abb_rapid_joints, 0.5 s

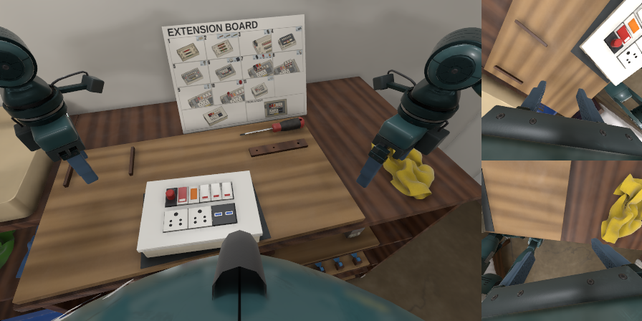R joints 77 64 -72 117 87 -98 18, 398 -278 159, 0 0 -100, 56 -83 0, 110. L joints 92 68 -89 116 92 -92 -3, 397 297 164, -1 0 -100, -78 -62 1, 60. Torso joints 382. Base. Head 0 49. Camera 107 0 507, 66 0 -75, 0 -100 0
T_ROB_R: MoveAbsJ [76.6,64.1,-72.2,117.3,87.5,-97.9,18.2], vmax, fine, tool0;
T_ROB_R: g_MoveTo 110.0;
T_ROB_L: MoveAbsJ [91.5,68.0,-89.0,116.3,92.0,-92.0,-3.2], vmax, fine, tool0;
T_ROB_L: g_MoveTo 59.5;
Set_torso [382.1];
Set_base [0.0,0.0,0.0];
Set_head [-0.2,48.8];

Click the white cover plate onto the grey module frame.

T_ROB_R: MoveAbsJ [76.2,67.0,-71.5,115.9,87.7,-97.6,18.0], vmax, fine, tool0;
Set_base [0.0,0.1,0.0];
Set_head [-0.3,48.7];
